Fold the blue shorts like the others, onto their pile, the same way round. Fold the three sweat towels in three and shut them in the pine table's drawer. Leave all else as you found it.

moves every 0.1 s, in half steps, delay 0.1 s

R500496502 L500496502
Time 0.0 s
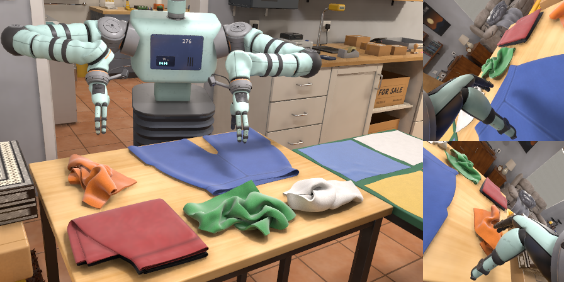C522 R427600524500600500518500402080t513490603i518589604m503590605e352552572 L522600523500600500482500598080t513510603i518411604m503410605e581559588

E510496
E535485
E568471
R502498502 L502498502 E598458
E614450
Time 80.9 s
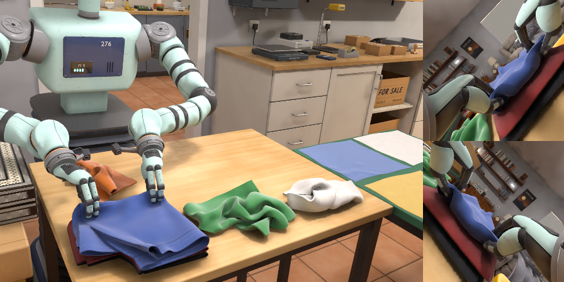C522 R443615434532588465559452435002t517533604i518549605m503547604e336571470 L473615452517588456471547583000t521463602i517450606m503455604e489587551

R497506500 L497506500497500500500
R494506505500502497500 L494506505
R493506510498500496500 L493506510496500499500
R492506514496500495500 L493506512494500498500
R490506513496500495500 L493506512494498498500
R492506511496500495500 L493506512
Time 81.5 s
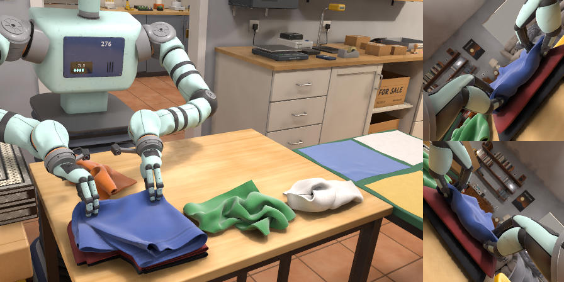C522 R442615436533587463558450435002t517533604i518549605m503547604e335573471 L472615454517587453471550582000t521463602i517450606m503455604e489589554

R492508507 L494506508498500499500
R496506505497502498500 L496506505497500498500
R496506502
hold
R497504498501500498500 L498504499
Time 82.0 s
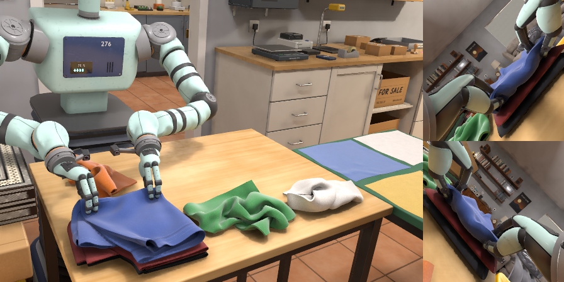C522 R441616438535585460556447437002t518533604i518549605m503547604e333575472 L471615456519585450472553580000t521463602i518450606m503455604e490591556

hold
Rt499525488i499481492
Rt498519492i499485494m500495498 Lt495483492i499519492m501505498
Rt498517493i500486495 L498504499502500501500t493497499i500508497m501499500
R495504496502500501500t498512495i502489496m500497498 L497504498503500502500t492507502i500501499m500495501
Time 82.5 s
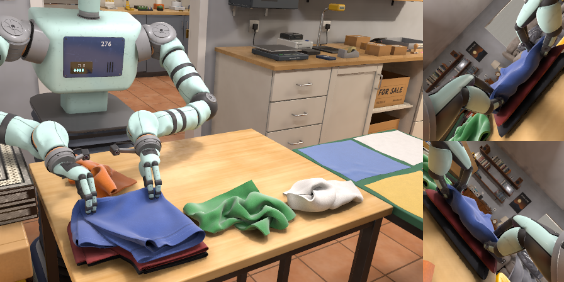C522 R441616439535585460556447437003t516533604i516549605m503547605e333575472 L471615456519585450472553580000t521463603i517450606m503455604e490592556

R497504498503500502500t497503499i501496499m500501500 L497502498t492508502i500501499m500495501
R497504498t496494501i502503500m500505501 L498502499503500500500t492510501i500498499m500493501
R497502498503500500500t496495501i501502500m500503501 L500502497504500501500t494507500i500499500m500496501
R497500498503500502500t496492500i501506500m501508501 L498500499t496509499i500495499m500495500
Rt498496499i500502500m500502500 L497500498503500502500t497506500i500497500m500499500
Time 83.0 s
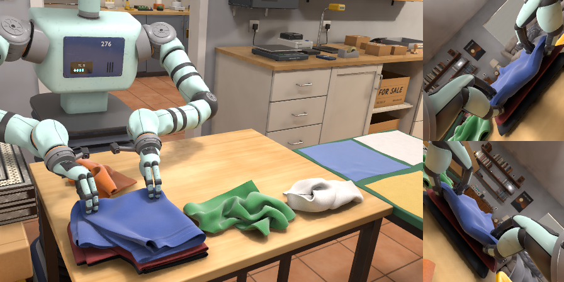C522 R441615439534586463558450436011t513527605i518552606m503551605e333574472 L471615457517587453471550582015t511475605i518447605m504447606e490591555

R497502498502502501500t499493499i500506500m500506500 Lt500506500i500494500m500495500
R497502498503502500500t500499500i500501500m500501500 L497502498503498500500t502501500i500497500m500497500
R496502499504500501500t501495500i500506500m500506500 L498500499504498501500t503503500i500495500m500494500
R496502499t501499500i500502500m500502500 Lt502500500i500498500m500497500
R497502498502500501500t501493500i500507500m500507500 L498502499502500501500t501504500i500495500m500494500
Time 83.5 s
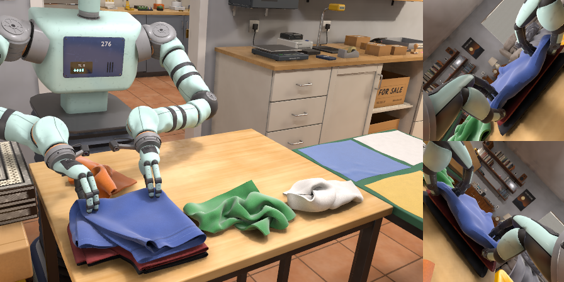C522 R440615439532588464559452434024t512521604i518558606m503558606e333572471 L471615457517588456470547583028t512481604i518441605m504441605e490590555

R497502498502500501500t500499500i500501500m500501500 L498502499503500502500t501502500i500498500m500498500
R497502498502500501500t500494500i500506500m500506500 L497502498t500506500i500494500m500494500
R497502500504500501500t500498500i500501500m500501500 L497502498504500501500t500502500i500498500m500498500
Rt500493500i500507500m500507500 Lt500506500i500494500m500494500
R497502498502500501500t500499500i500501500m500501500 L498502499t500502500i500498500m500499500
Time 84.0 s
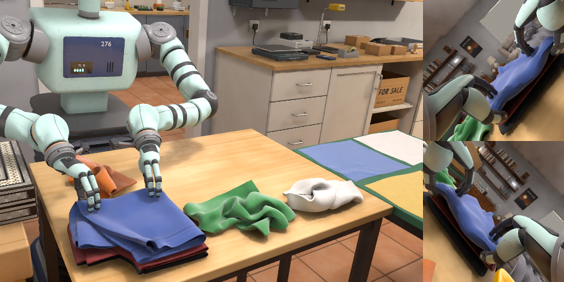C522 R440614440530589467560455434035t513515604i518563606m503563606e333571471 L471614457516589458470545584038t512486604i518436605m503435605e490589554

Rt500494500i500506500m500506500 L498504499502500501500t500505500i500495500m500496500
L498504499
R497504498501502498500
hold
hold
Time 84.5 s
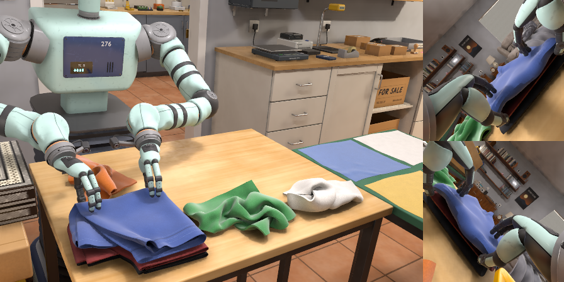C522 R440614440529590467560456433048t512509604i518570606m503570606e333570471 L471614458515590459470544585047t512491605i518430605m503431605e490589554

R495504496500500500500
hold
R498504496
hold
hold
L497504498
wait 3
R492492504503500500500t500499500i500501500m500501500 L496492505504500501500t500502500i500499500m500498500e548488536
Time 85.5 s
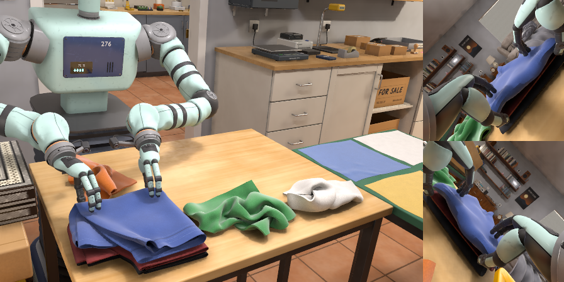C522 R440614440529590467560456433048t512509604i518570606m503570606e334570471 L470614458515590459470544585048t512491604i518430605m503431605e490589554

R487476510503500502500t500498500i500502500m500502500 L493476512506500502500i500498500e554482538
R480464513505496506500t500497500i500503500m500503500e536462485 L492464521508504503500t500503500i500497500m500497500
R478458513508492506500e535452484 L492458527510510503500
R476456509510488507500t500497500i500503500m500503500 L500456530513518502500t500503500i500497500m500497500
R475458506510484510500t500497500 L506456532514522501500
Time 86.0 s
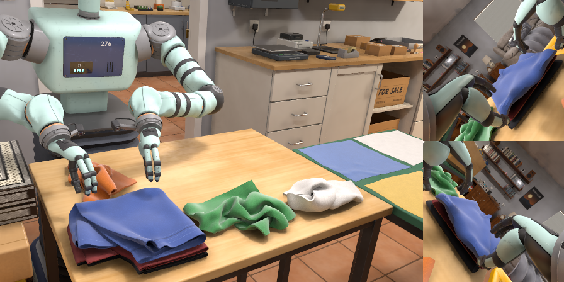C522 R436605444526592473565462434053t512506604i518573606m503572606e330562470 L469605464512593464474538589053t512494605i518427605m503428605e494585555

R475462504509482512500t500497500i500503500m500503500 L512456534513522502500t501503500i500497500m500497500
R475462504510482510500t500497500m500503500 L518458536515522504500
R475462504510482510500i500502500 L524460538516524502500t500503500i500498500m500497500
R474466501510482510500t500497500i500503500m500503500 L530462537516524502500i500498500
R475470496508482509500 L532466537515522504500t500503500i500498500m500498500
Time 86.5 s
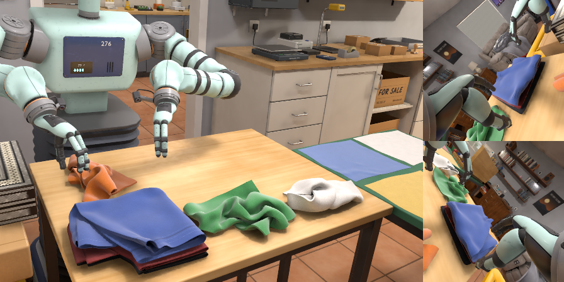C522 R430594446520597484579474444061t512502605i518576606m503576606e323548471 L475594474504597474494526596061t513497605i518424605m503424605e506573561

R476476495508484509500 L532472534512518504500i500498500m500498500
R481484496508488506500 L525480526510514503500
R486490495506492505500 L518488519509510502500
R489498494 L508496509504506501500
L500500500
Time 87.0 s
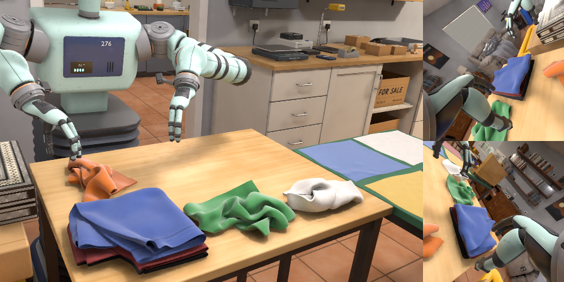C522 R426587446516598491585482451065t512501605i518578606m503578606e319540472 L483587482500598482507518598065t513500605i518422605m503422605e514563569

hold
hold
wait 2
L494504501
hold
L493502500
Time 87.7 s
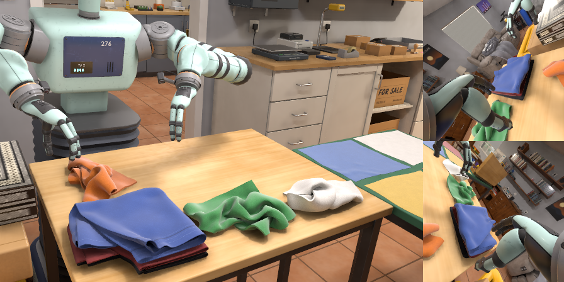C522 R426587446515598491586482451065t512501605i518578606m503578606e319540473 L483587483500598482507518598065t513500605i518422605m503422605e515563570

L494502498
hold
hold
R508506489501500498500t500501500i500501500
R520506480499502494500t501507500i500498500m500498499
R530508473496504492500t500502500i500500499
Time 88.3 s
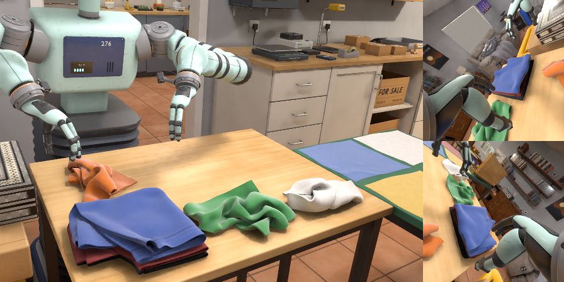C522 R427588445516598491585482451065t512501605i518578606m503578606e320540472 L482587483500598482507518598065t513500605i518422605m503422605e515563570

R538512469494506491500t500504500i500497500m500495500
R542514467493506490500t500503500i500496500m500495500
R544514468493506490500t500504500i500495500m500495500e595520476
R544516468493506490500t500504500i500496500m500495500e598520479
R546516469493506490500t500504500i500496500m500495500
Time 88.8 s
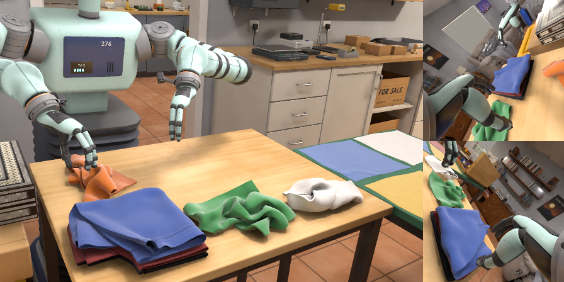C522 R438590437523596484581472448054t513507605i518574606m503572605e329546469 L483587483500598482507518598065t513500605i518422605m503422605e515563570

R544518471493506490500t500504500i500495500m500495500
R544518471493506490500t500504500m500495500
R544520471493508490500t500504500i500495500m500495500
R543520472492508487500t500504500i500495500m500495500
R543522472491506488500t500504500i500495500m500495500
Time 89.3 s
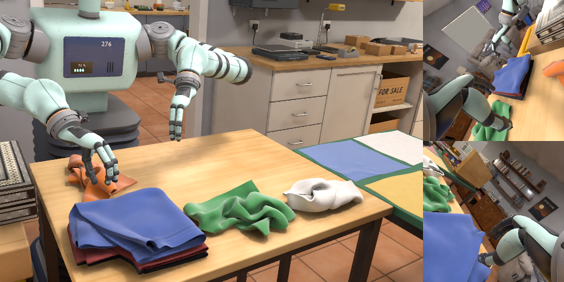C522 R452593430530592477575462445041t513512605i518567605m503565605e342554467 L483587483500598482507518598065t513500605i518422605m503422605e515563570

R545522474493506490500t500504500i500495500m500495500
R548522476493508490500t500504500i500495500m500495500
R550522477491508488500t500504500i500494500m500495500
R551524478490506490500t500505500i500494500m500496500
R556526479490506490500t500505500i500494500m500495500
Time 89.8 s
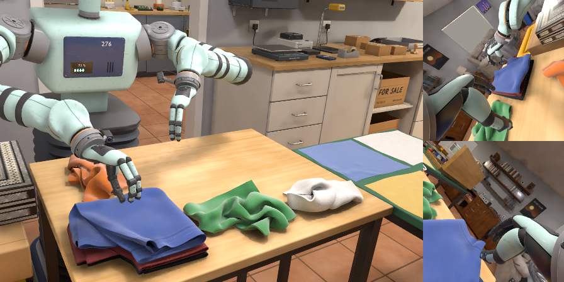C522 R466598423538587469567451444028t513518605i518559606m503557605e356565468 L483587483500598482507518598065t513500605i518422605m503422605e515563570

R556530482491506488500t500505500i500494500m500496500
R550532483493508490500t500505500i500494500m500495500
R540534483492508491500t500505500i500495500m500496500
R529536484492506491500t500505500i500494500m500495500
R512538487493504492500t500505500
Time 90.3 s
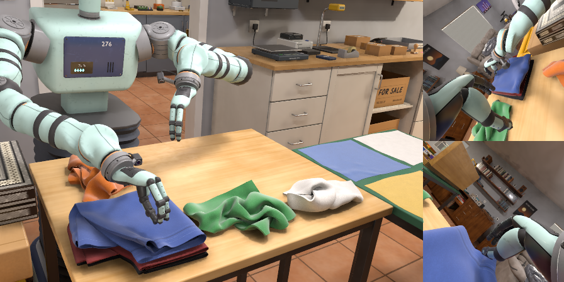C522 R481606417543582461559442444013t513525605i518551606m503550605e375574476 L483587483500598482507518598065t513500605i518422605m503422605e515563569

R499532484495504494500t500505500i500495500m500495500
R492520481493504492500t500505500i500494500m500495500
R489526494497500498500t500506500m500495500
R488530509502498501500t500506500i500496499m500496500
Rt500506500i500495499m500494500
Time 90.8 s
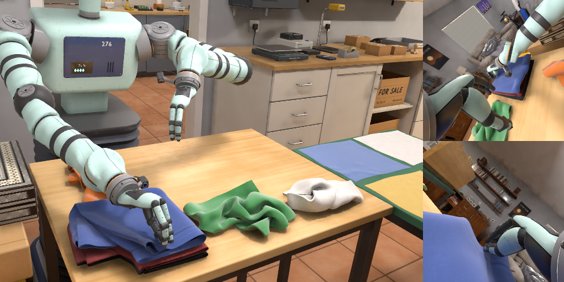C522 R483614412546578456555437446000t513532605i518543606m503543605e389578485 L482587483500598482507518598065t513500605i518422605m503422605e515563569

R488502509t500505500
Rt501507498i499495498m501497498
Rt502519493i497487495m501493496
R488500506t504530485i496479489m502488493
R485498504t505533482i495478488m501487493
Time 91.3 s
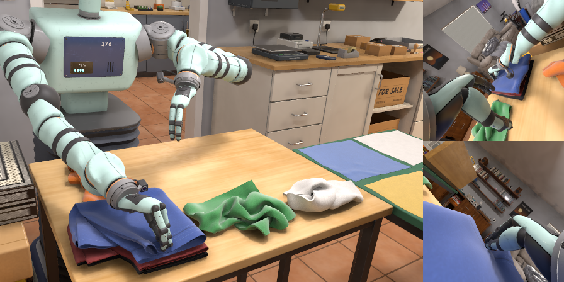C522 R483616412546578457556437446000t512538605i520541605m503540606e391578486 L482587483500598482507518598065t513500605i518422605m503422605e515563569

R482496501t505528484i494483490
R477492498500502500500i496482489m502490494
R472496497502502501500m501490494
R473504500
R476506499
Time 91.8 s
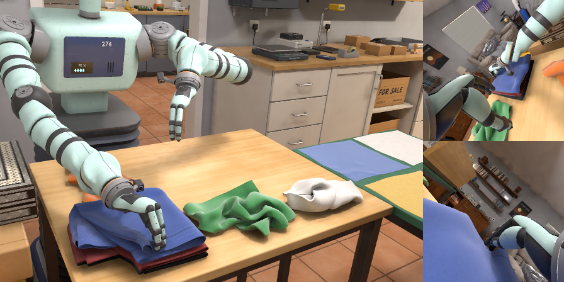C522 R480615411545578457556438445000t511545602i518537604m503537605e385579483 L483587483500598482507518598065t513500605i518422605m503422605e515563569

R478504496
R478504493
R476506495
R476506495
R479506492 L494504498
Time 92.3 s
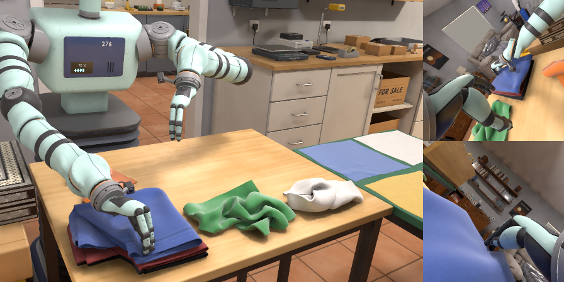C522 R476616409544578457556438445000t511546602i518537603m503537605e380580481 L483587483500598482507518598065t513500605i518422605m503422605e515563569

R479506492
R479506492
R479508492
R482508491
R483508492
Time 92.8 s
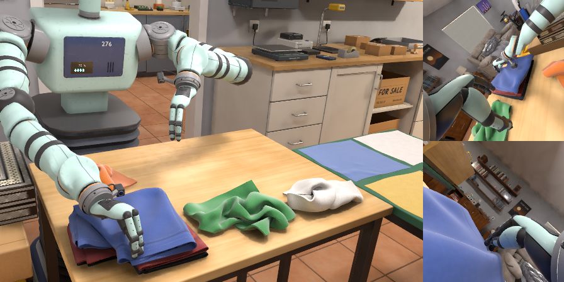C522 R471616406544578457556438445000t511546602i518537603m503537605e377580479 L482587483500598482507518598065t513500605i518422605m503422605e515563569

R486508495
R490508497
R491508498
hold
hold
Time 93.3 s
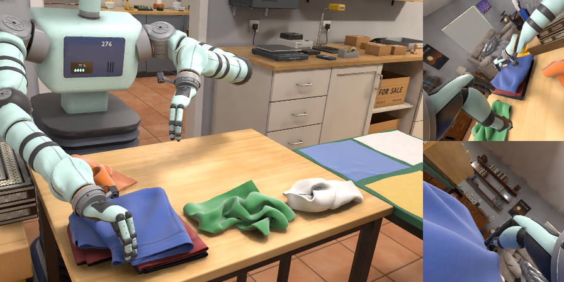C522 R469616404545578457556438445000t511546602i518537603m503537605e376580479 L482587483500598482507518598065t513500605i518422605m503422605e515563569

hold
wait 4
R486492499t505524486
R473478502t504519490i497486492m501493495
R463466510t503502498i499498498m500502498
R455460514502498501500t502493502i500503501m500503500
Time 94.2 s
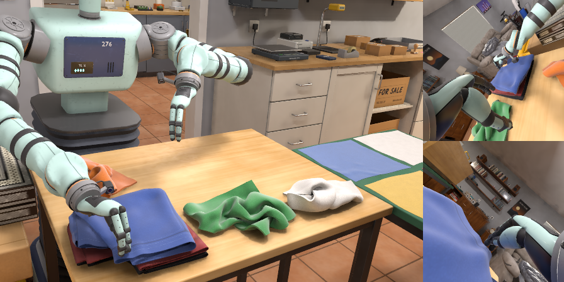C522 R465613405544578456556438445000t511546602i518537603m503538605e370579476 L483587482500598482507518598065t513500605i518422605m503422605e515563569

R454460518505492506500t501486502i501509502m500508501
R454462521509490512500t501488503i500506502m500504501
R455464524512488514500t501483503i500510501m500508500
R454466528513488512500t500486503i501507502m500505501
R452468534513488512500t500481503i501513503m500509501
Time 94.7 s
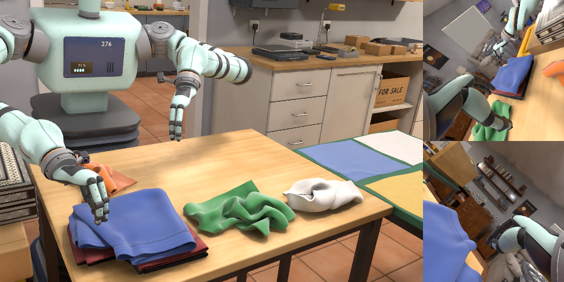C522 R453601411540584464565446446000t512545600i518540603m503542603e350565468 L483587483500598482507518598065t513500605i518422605m503422605e515563570

R450468540512488514500t499484504i502510504m499507503
R451470546512488514500t499478504i503515504m500510502
R453472550512488514500t499482505i503513505m499509504e506408502
R453474552512488514500t498477504i503517504m500511502
R452476557512490514500t500492501i500505501m500505501
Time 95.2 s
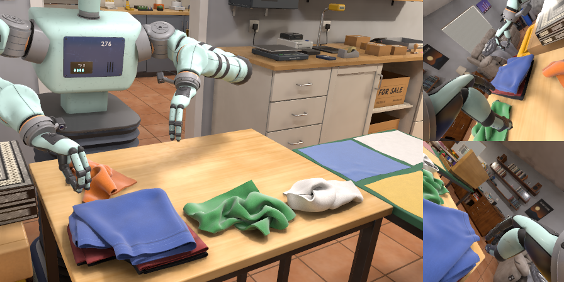C522 R440592423532592476576460449009t511529602i521552607m503550605e336544467 L482587483500598482507518598065t513500605i518422605m503422605e515563570

R457482558512490514500t500492500i500507499m500508500
R462486554512490511500t501498500i499502499m500503500
R470492543508492509500t501494501i499506499m500507500
R478496529507494508500t501490501i498510500m501510500
R488498513t501490501i498510500m501510500
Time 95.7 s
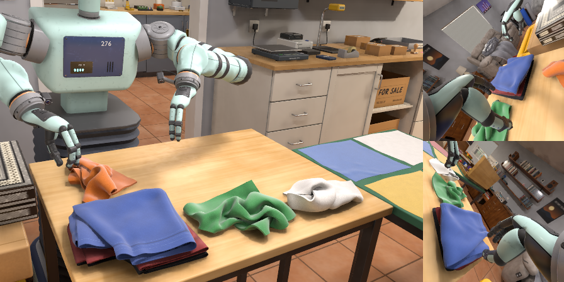C522 R430588438524596485583472452027t511519603i520559606m503559605e326531471 L482587483500598482507518598065t513500605i518422605m503422605e515563570

hold
Rt501497501i499502499
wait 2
R497504498
R502506494t500502500i500499500m500499500
R514508488500500497500
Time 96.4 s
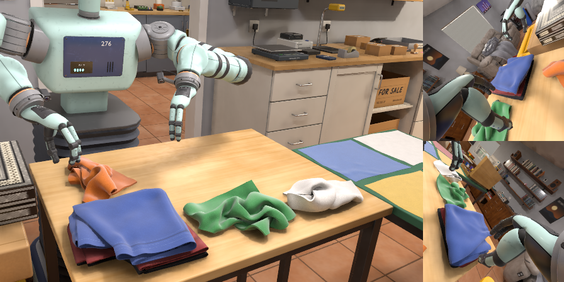C522 R430588440523596487584473452044t512511605i518567605m504568605e325530472 L482587483500598482507518598065t513500605i518422605m503422605e515563570

R526512482498502493500
R535518476496504492500t501507499i500496499m500498499
R539522474496506492500t500502500i500498500m500498500
R542522474494506491500t500504500i500498500
R544520475494506491500t501511498i500493499m500496499
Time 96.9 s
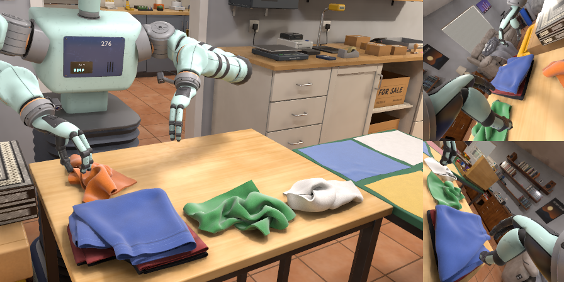C522 R438591435527595483581468451036t513516604i518564605m504566605e332535469 L482587483500598482507518598065t513500605i518422605m503422605e515563570

R542522477494508491500t500504500i500496500m500496500
R542524477493508490500t500503500i500496500m500495500
R542524477493506490500i500497501m500496501
R542526477493506490500t500502500m500496500e594536495
R542526477493506490500t500503500i500496500m500495500
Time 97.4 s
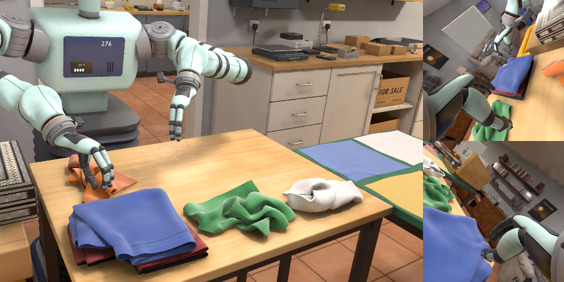C522 R450596429533591477575459448026t513521604i518559605m504560605e342547466 L482587483500598482507518598065t513500605i518422605m503422605e515563570

R544524478493506490500i500495500m500495500
R546526479493506490500t499503500m500495500
R548526479491506488500t499503500i500495500m500495500
R551524478490506487500t500503500i500497500
R553526480490506487500t500503500i500496500m500496500
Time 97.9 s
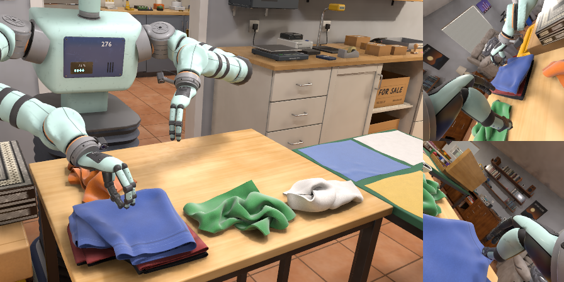C522 R464602423540586469568450447015t513525604i518552605m504553605e355560467 L482587483500598482507518598065t513500605i518422605m503422605e515563570

R549528482490506487500t500503500
R542530484490506487500t500503500i500495500m500495500
R532532487490506487500t500503500i500495500m500495500
R520538490493504490500t500504500i500494500m500495500
R508542493495502494500i500495500m500495500
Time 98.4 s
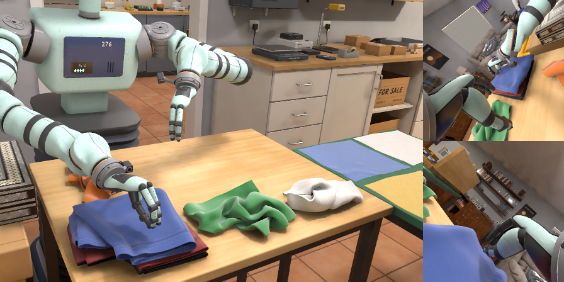C522 R477609417547579460560438449005t513529604i518547606m504547605e370575474 L483587483500598482507518598065t513500605i518422605m503422605e515563569

R501538496t500504501
R498532499t500504500i500497499
R496526502t500505500i500495499m500495500
Rt500505500
hold
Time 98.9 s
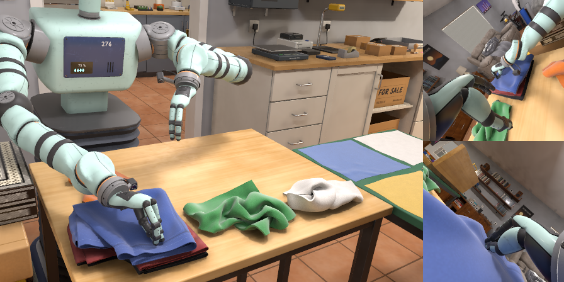C522 R479616416549576458558435450000t512536604i518542606m504542606e376583480 L482587483500598482507518598065t513500605i518422605m503422605e515563569

Rt501504500
Rt502510496i498491497m500494497
R498512499t503520490i497483493m501490494
R502512501t505528483i496477488m501487492
R503510502t505527484
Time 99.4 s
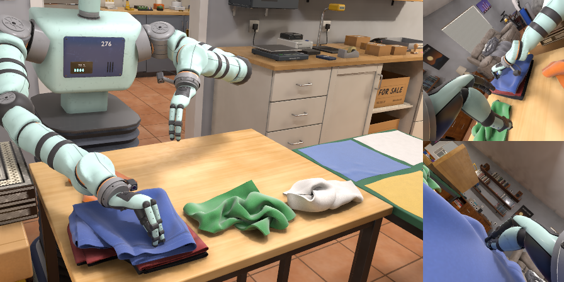C522 R479616416549576457558435450000t512540604i518543606m503540606e377583481 L482587483500598482507518598065t513500605i518422605m503422605e515563569

R506510505
R508510509
R510510510m501488493
R510510510503500500500
R508510509
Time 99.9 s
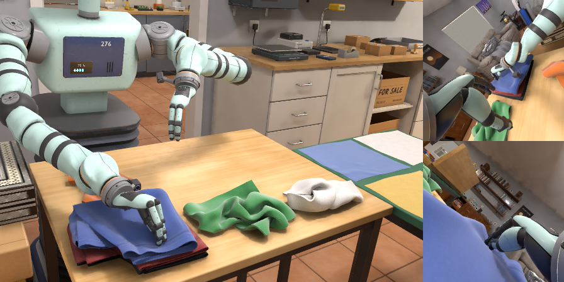C522 R481617417548576457558435450000t512542603i518539604m504539606e379583482 L482587483500598482507518598065t513500605i518422605m503422605e515563569

R508510509
R508510509
R506510509
R504510508
R502510507
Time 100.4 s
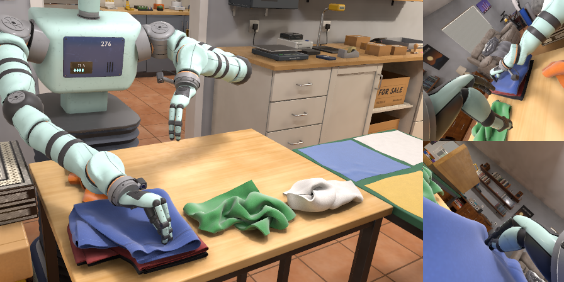C522 R483617419548576457558436450000t512542603i518539604m503539606e382582483 L482587483500598482507518598065t513500605i518422605m503422605e515563569

hold
hold
hold
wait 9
R495492506
R490476507t504522488i497484491m501489494
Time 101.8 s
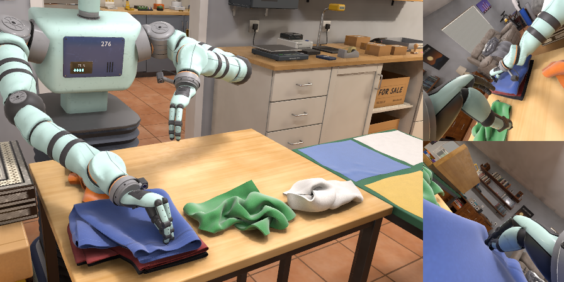C522 R484616419548577457558436450000t512542603i518539604m503539606e383582483 L482587483500598482507518598065t513500605i518422605m503422605e515563569

R478460509e503460482
R469450514502496501500t505523487i497483491e494452475
R460454517506492505500t503516492i498489494m501494496e492444474
R454464518508490509500t502504498i499496498m500500498e492436474
R448470519509490512500t500489501i501510502m499508501
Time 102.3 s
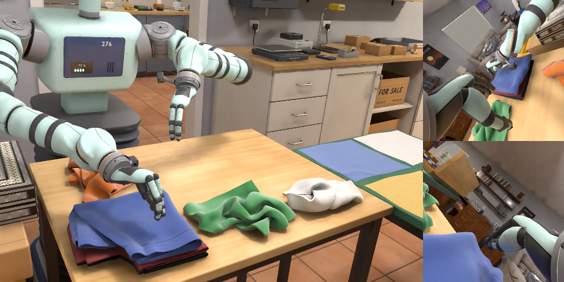C522 R478604423548579461561438450000t512542603i518540605m505540606e369575474 L482587483500598482507518598065t513500605i518422605m503422605e515563570

R444472518509488512500t500493501i501504501m499504500
R440474520510488510500t500487501i501509501m499509501
R435476524512488511500t499492501i500502500m499504500
R432480524510488513500t500491500i500507500m500508500
R432482524509488512500t500497501i499502500m500502500
